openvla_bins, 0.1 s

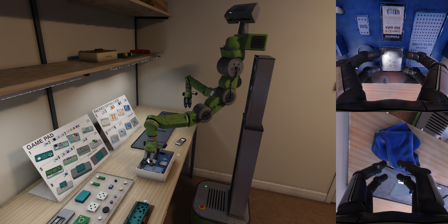R 185 -57 1909, -3 93 36, 11 36 -93, 21, tips 18 -18 147, 18 18 147, -18 18 147, -18 -18 147. L -97 296 1189, -4 93 36, -28 33 -90, 47, tips 18 33 131, 18 -30 130, -18 -31 130, -18 31 130. Base. Camera 730, 3 -93 -35

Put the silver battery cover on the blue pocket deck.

128 128 128 128 128 128 43 128 128 128 128 128 128 128 128 128 128 128 128 128 128 128 128 128 128 104 128 127 128 128 128 128 128 128 128 128 128 128 128 128 128
